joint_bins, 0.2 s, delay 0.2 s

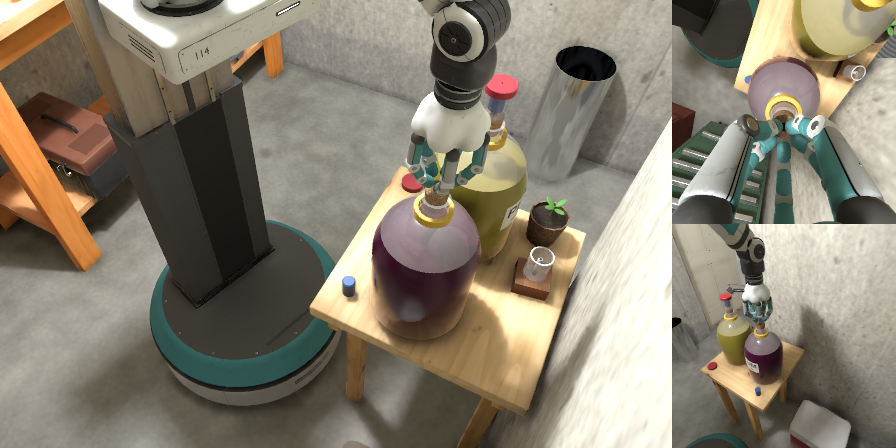R joints -9 29 109 0 43 19, 562 77 360, 0 0 -100, 98 -19 0, 17, tips 0 -17 147, 16 -5 147, 10 14 147, -10 14 147, -16 -6 147. Torso joints 866. Base. Camera 863 -427 964, -45 43 -78, 70 71 -1

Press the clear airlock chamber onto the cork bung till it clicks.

122 140 106 125 144 140 57 128 122 128 134 126 128 131 132 128 125 133 128 122 126 128 128 128 128 128
